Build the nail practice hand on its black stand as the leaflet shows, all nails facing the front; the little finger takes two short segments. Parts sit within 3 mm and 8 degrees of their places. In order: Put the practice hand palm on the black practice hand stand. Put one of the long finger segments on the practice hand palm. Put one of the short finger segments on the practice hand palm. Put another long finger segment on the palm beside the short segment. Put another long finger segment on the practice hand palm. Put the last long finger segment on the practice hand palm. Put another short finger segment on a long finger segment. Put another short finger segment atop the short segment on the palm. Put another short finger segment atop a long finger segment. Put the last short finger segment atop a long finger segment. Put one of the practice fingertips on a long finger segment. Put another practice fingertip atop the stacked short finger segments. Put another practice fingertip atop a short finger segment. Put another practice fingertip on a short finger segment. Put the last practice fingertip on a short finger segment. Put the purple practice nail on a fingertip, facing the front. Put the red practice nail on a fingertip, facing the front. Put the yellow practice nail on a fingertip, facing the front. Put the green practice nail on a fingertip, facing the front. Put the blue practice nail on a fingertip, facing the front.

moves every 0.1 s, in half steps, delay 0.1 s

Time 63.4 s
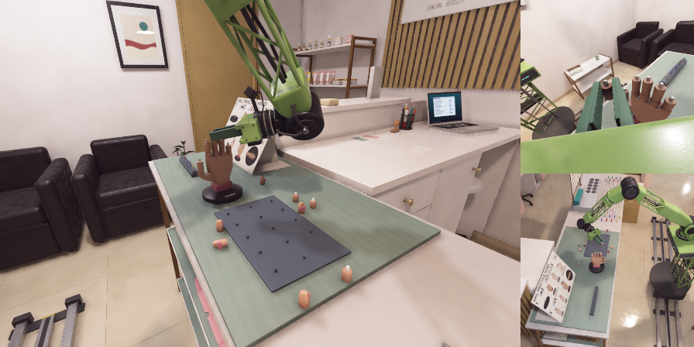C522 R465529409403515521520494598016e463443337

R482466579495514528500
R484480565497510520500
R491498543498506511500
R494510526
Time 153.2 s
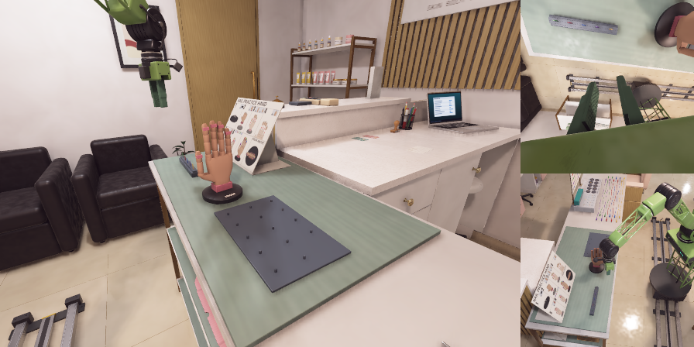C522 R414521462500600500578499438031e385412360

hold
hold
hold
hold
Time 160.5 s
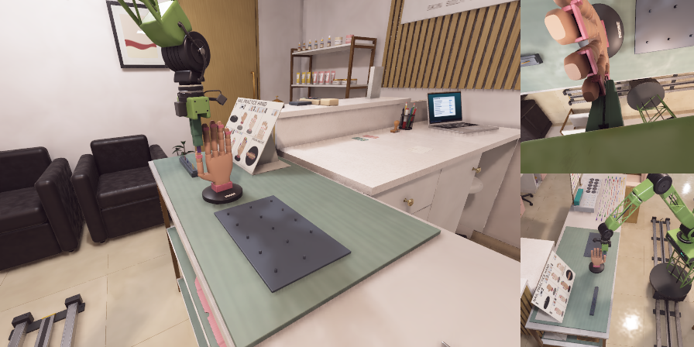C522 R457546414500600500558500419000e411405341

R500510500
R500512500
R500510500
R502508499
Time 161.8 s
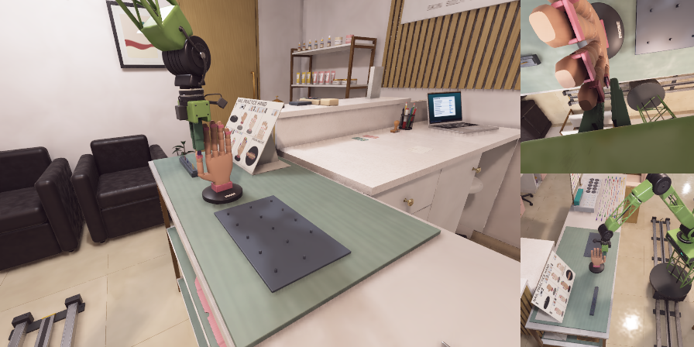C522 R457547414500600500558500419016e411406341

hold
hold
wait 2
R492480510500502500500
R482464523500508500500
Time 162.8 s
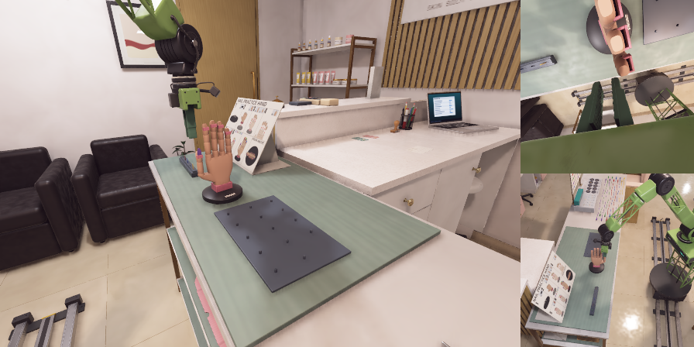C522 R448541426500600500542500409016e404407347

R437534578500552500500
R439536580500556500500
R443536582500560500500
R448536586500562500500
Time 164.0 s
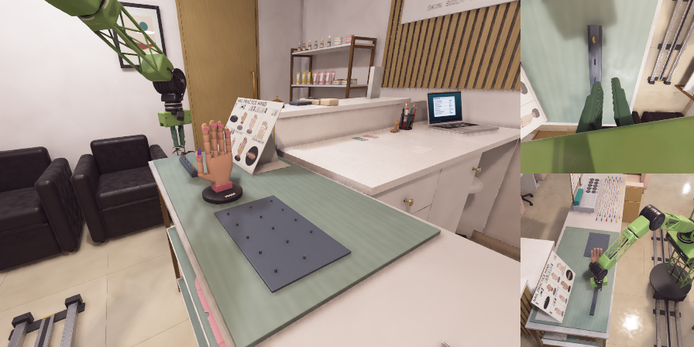C522 R421562481500600499428500431016e392443385

R487540572503530500500
R492536555503520500500
R497528534502512499500
R497524520
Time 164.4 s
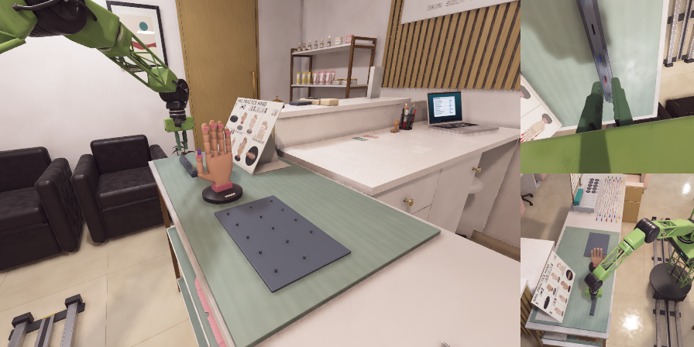C522 R418570497500600500414500449016e391460395

R497514507
hold
hold
hold
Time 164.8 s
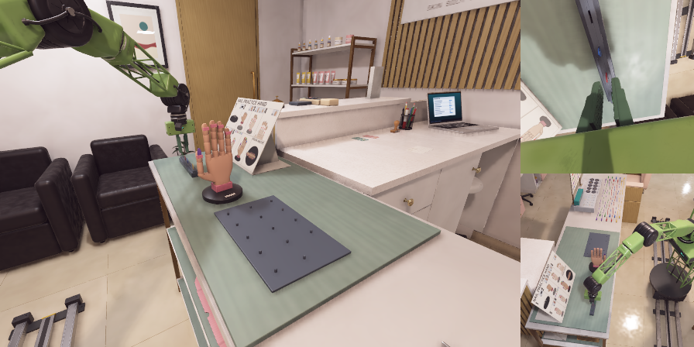C522 R418574499501600500413500451016e391464397

R500514500
R501528502
R501532502
R500524500
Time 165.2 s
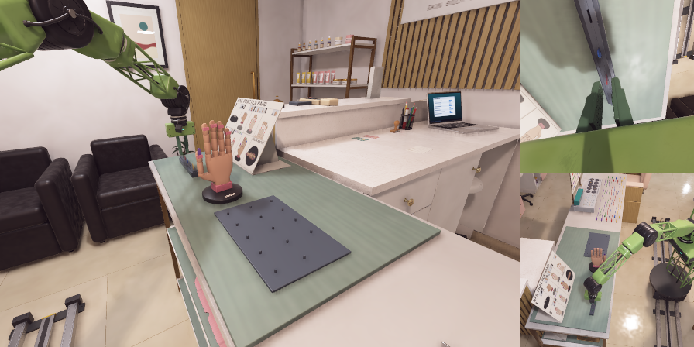C522 R418576499501600500413500451016e391465398

R499512498
R500506500
hold
R500500500500500500484
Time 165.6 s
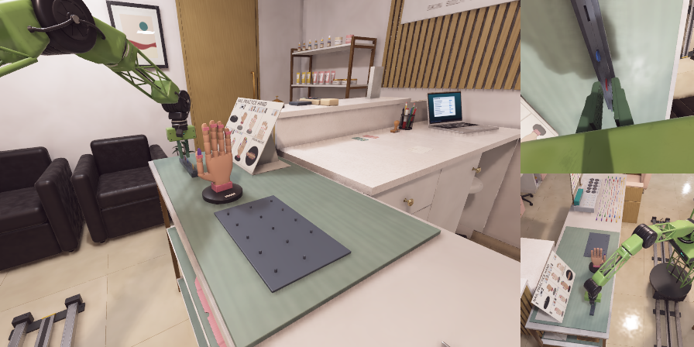C522 R418580499501600500413500451016e391467398

hold
hold
hold
hold
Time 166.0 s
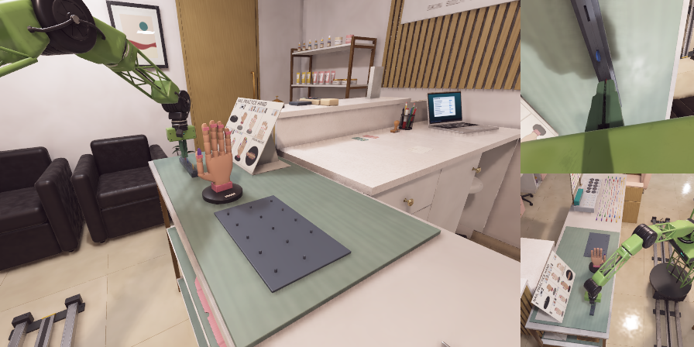C522 R418580499501600500413500451001e391467398

hold
hold
hold
R500476500
R502452496501498502500
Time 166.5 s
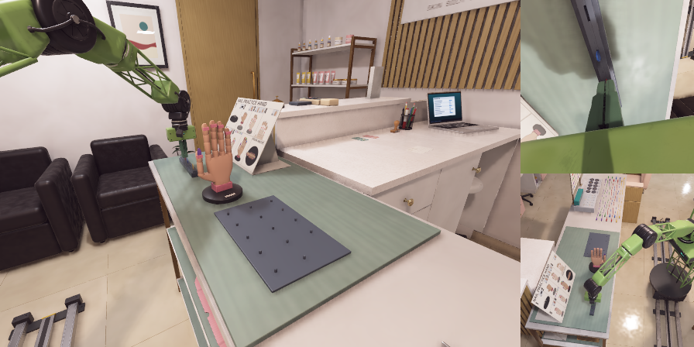C522 R418580499501600500413500451000e391467398

R514436475501486502500
R529436450498474501500
R539436434498466501500
R542440427500460500500
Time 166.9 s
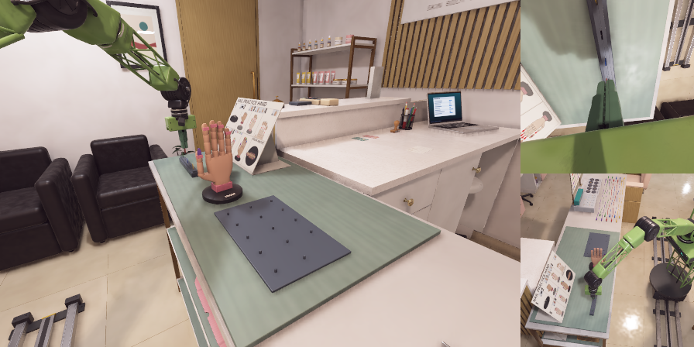C522 R422566492500600500420500440000e392456393

R542446424500456500500
R544448423497452500500
R545448422497448500500
R545450422500446500500
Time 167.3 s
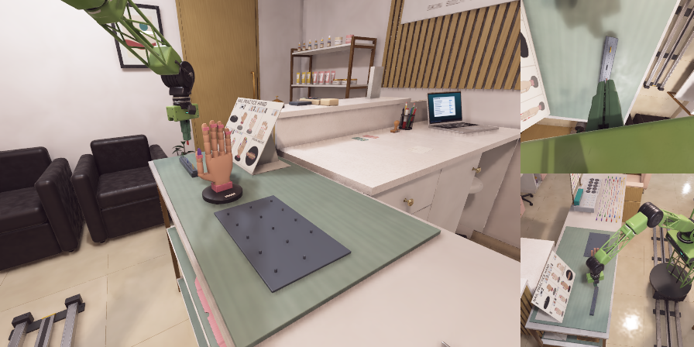C522 R432553474500600500450500414000e398435377

R544448420500444500500
R544450423498442501500
R544450423497442500500
R545448422499442498500
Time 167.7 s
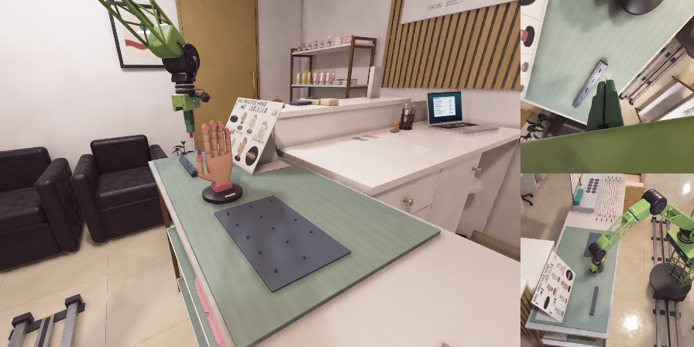C522 R442542456500600500490500400000e402422364

R545448422500444500500
R545450422498446501500
R544450423498450501500
R543450421500454500500
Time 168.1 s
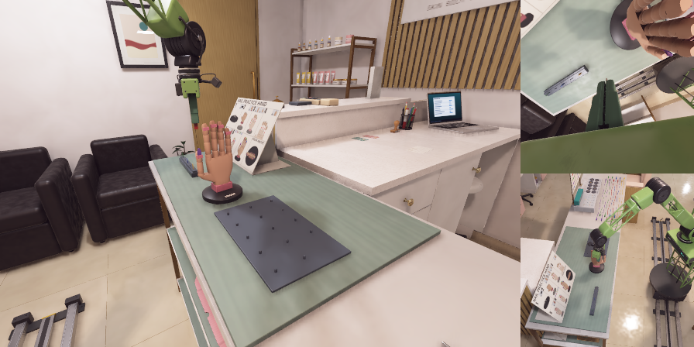C522 R450533442500600500526500404000e405413354

R542454424500460500500
R541460430497466500500
R535470439497474500500
R530482449500482500500
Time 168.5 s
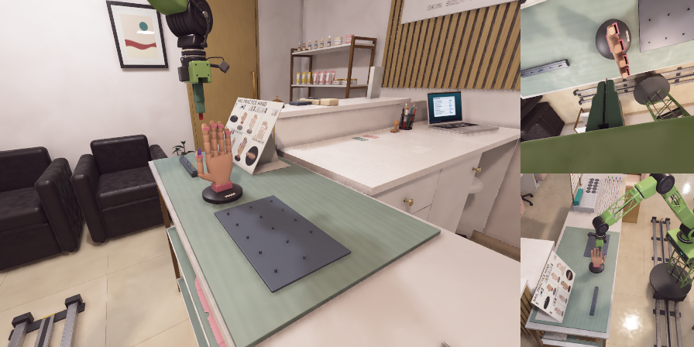C522 R460523424500600500554500416000e408402338

R519496465500490500500
R511508480
R504508492
hold
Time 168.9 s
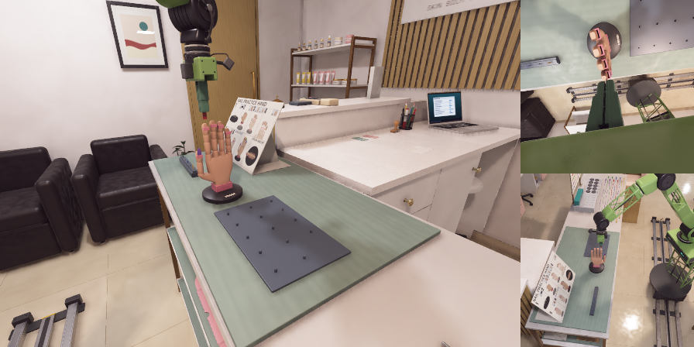C522 R463523419500600500558500418000e409400335

hold
hold
hold
R500504500
R500510500
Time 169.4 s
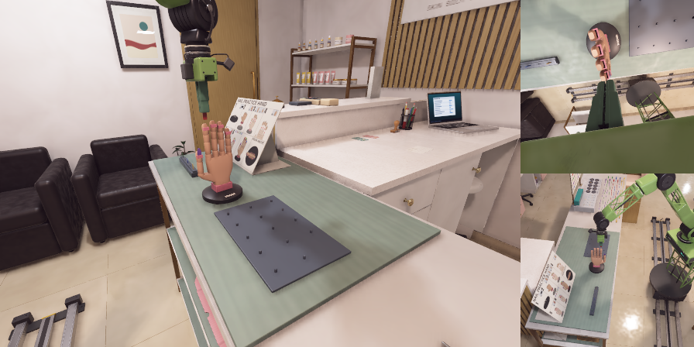C522 R463523419500600500558500418000e409400335

R500512503
R500510503
R500510500
R500512500
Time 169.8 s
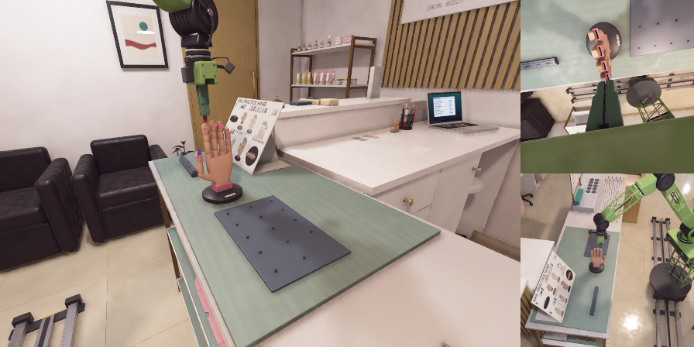C522 R463525419500600500558500418000e410401336

R500512500
R500512500500498500500
R500510500
R500510500
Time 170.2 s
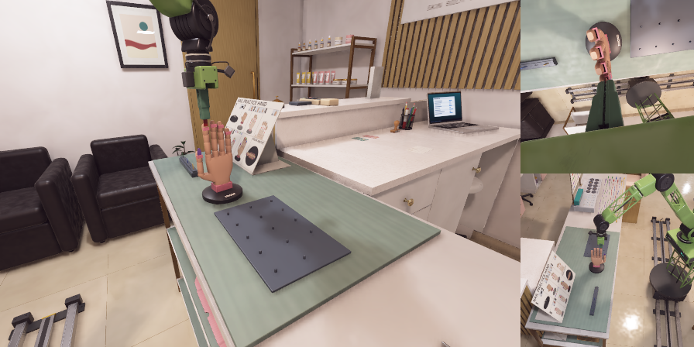C522 R463528419500600500559500419000e410402337

R500510500
R500508500
R500506500
hold
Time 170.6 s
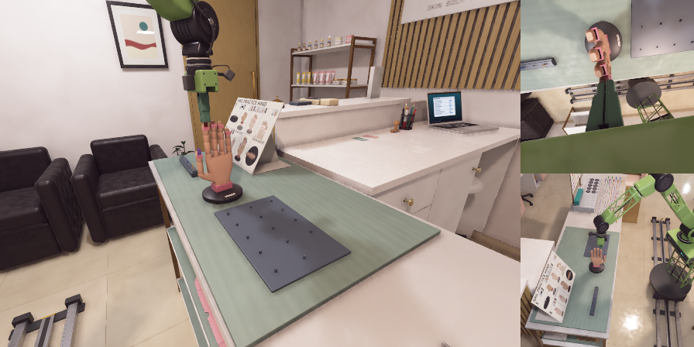C522 R463530419500600500559500419000e411403338

hold
hold
R500500500500500500510
R500500500500500500503
R500492500500500500513
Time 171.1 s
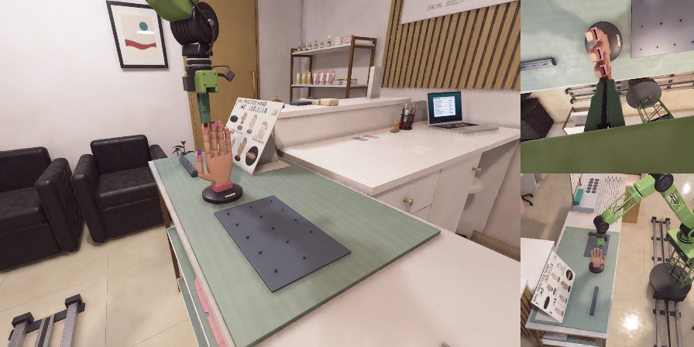C522 R463530419500600500559500419013e411403338

R500480500
R500476500
hold
hold
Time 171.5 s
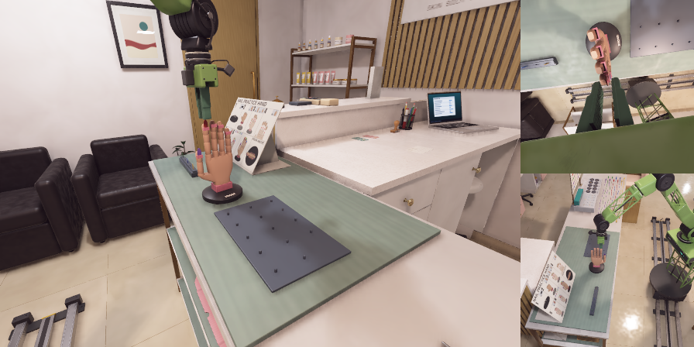C522 R463526419500600500559500419016e410401337

hold
hold
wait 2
R494484509
R487472524500502500500
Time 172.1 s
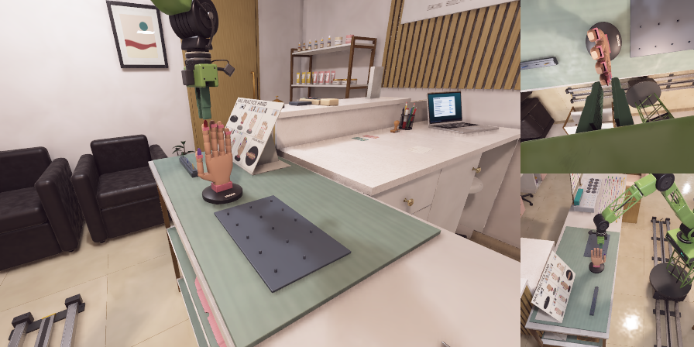C522 R463526419500600500559500419016e410401337

R473490546500514500500
R461522566500528500500
R458546576500546500500
R458552573500560500500
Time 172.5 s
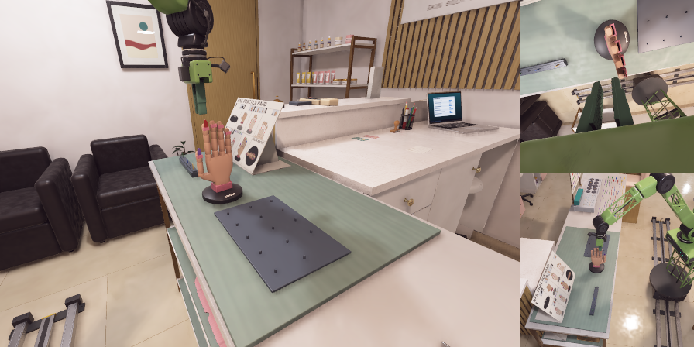C522 R456526430500600500546500411016e407406345

R462554568500568500500
R464554567502572499500
R463550562502572499500
R465550561500572500500
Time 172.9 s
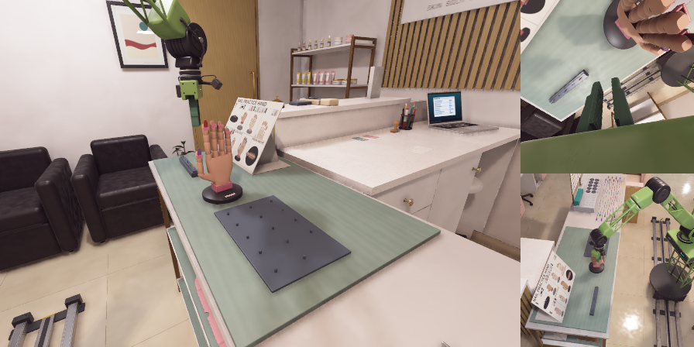C522 R448538445500600500496500400016e405416358

R466552560500574500500
R466554560502574499500
R465560559502572499500
R467566557500570500500
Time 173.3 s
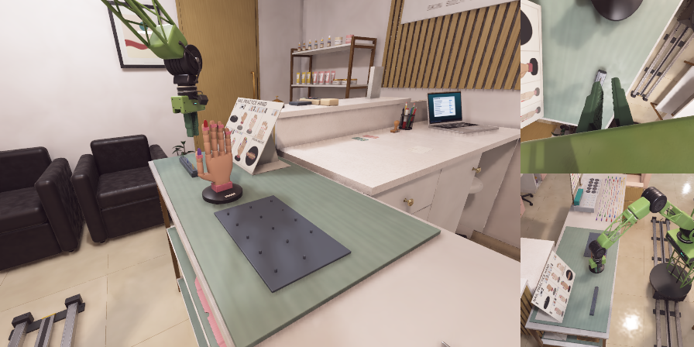C522 R442548457500600499450500414016e403424366

R472574551500562500500
R477574540503550500500
R483568529503532500500
R491558516500516500500
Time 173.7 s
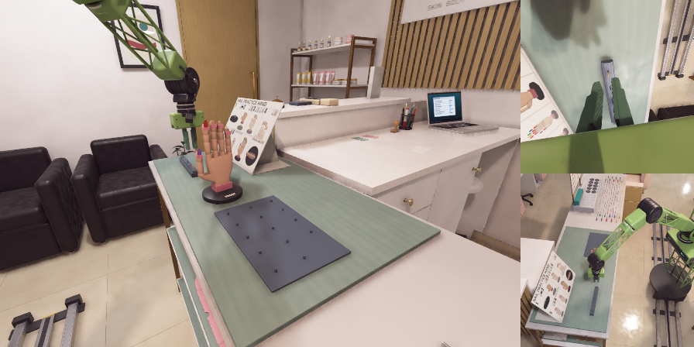C522 R436563468500600500417500445016e401437377

R496544508500506500500
R497528502
R499512498
R500504500
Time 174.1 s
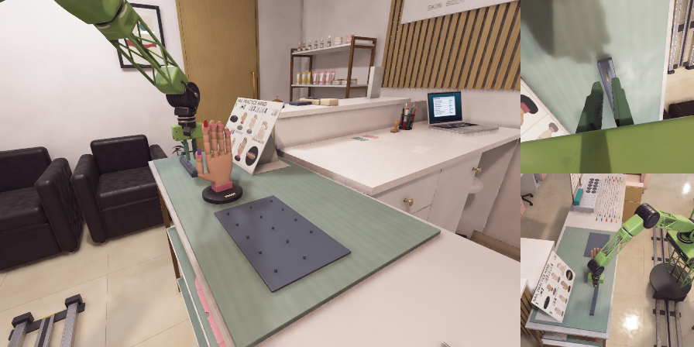C522 R434573470500600500413500451016e402443382

hold
hold
R500514500
R500528500
R500532500
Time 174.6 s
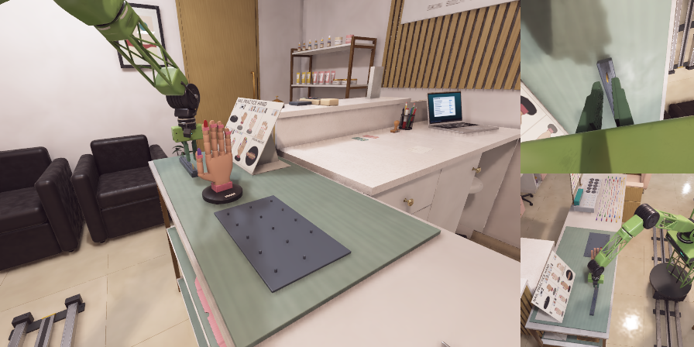C522 R434575470500600500413500451016e402445383

R499524498
R500512500
hold
R500500500
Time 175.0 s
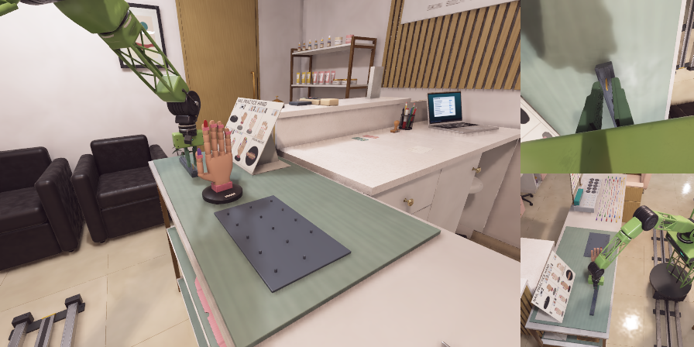C522 R434580470500600500413500451016e402446384

R499500498500500500484
hold
hold
hold
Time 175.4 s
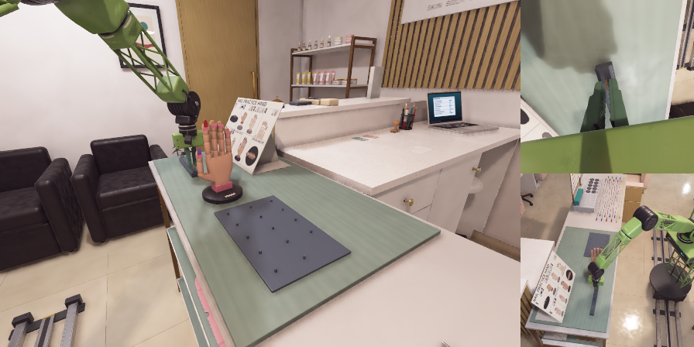C522 R434580470500600500413500451001e402446384

hold
hold
hold
hold
R500478500
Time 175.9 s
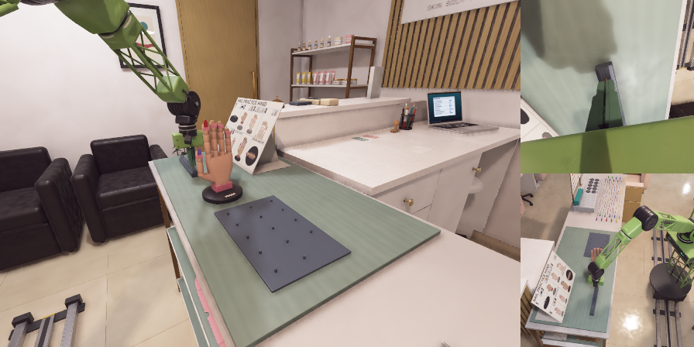C522 R434580470500600500413500451000e402446384

R503456498500496500500
R513434484500482500500
R525426466500466500500
R534424451500454500500
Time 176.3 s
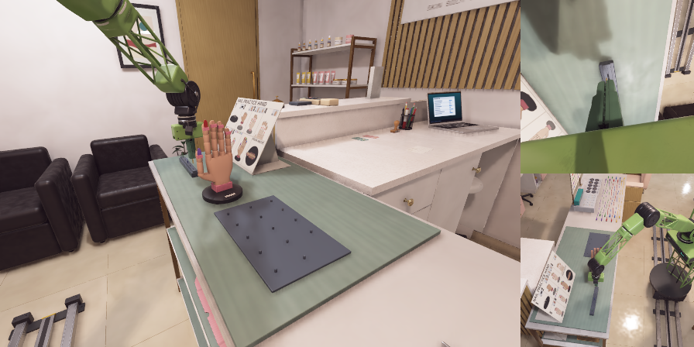C522 R437567466500600500420500440000e403438378

R538426446500444500500
R540432442498436501500
R541432440498432501500
R542434441500430500500
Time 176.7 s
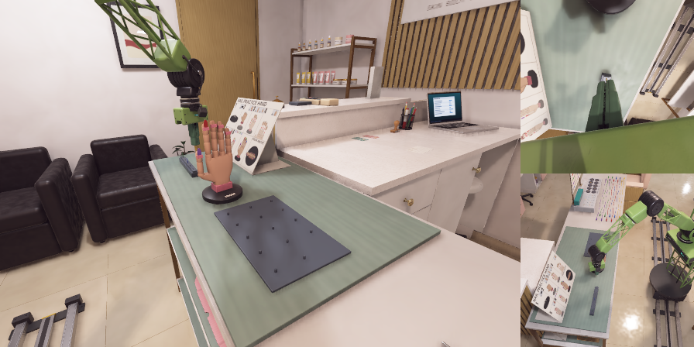C522 R445552454500600500455500411000e406425366

R541436444500430500500
R540436442500430500500
R540436442499428498500
R542432441499430498500
